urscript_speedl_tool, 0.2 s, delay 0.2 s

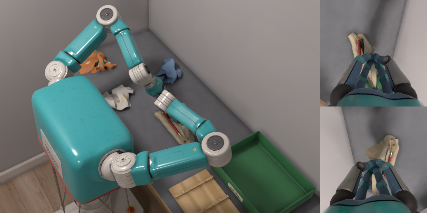R 135 1322 1068, 43 85 30, -90 36 24, 0, tips 0 -5 124, 8 0 125, 0 6 128, -7 0 128. L 33 1320 1208, 44 85 28, 12 -36 93, 0, tips 0 6 125, 7 0 124, 0 -7 125, -6 0 125. Base. Camera 1484, 1 76 65, 100 -2 0

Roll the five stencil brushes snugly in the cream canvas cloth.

speedl(in_tool([0.000, 0.000, 0.000, 0.00, 0.00, 0.00]), a=5) # right
rq_move(255) # right
set_thumb([0.000, 0.000, 0.000]) # right
set_index([0.000, 0.000, 0.000]) # right
set_middle([0.000, 0.000, 0.000]) # right
set_ring([0.000, 0.000, 0.000]) # right
speedl(in_tool([0.000, 0.000, 0.000, 0.00, 0.00, 0.00]), a=5) # left
rq_move(255) # left
set_thumb([0.000, 0.000, 0.000]) # left
set_index([0.000, 0.000, 0.000]) # left
set_middle([0.000, 0.000, 0.000]) # left
set_ring([0.000, 0.000, 0.000]) # left
set_base([0.000, 0.000, 0.00])
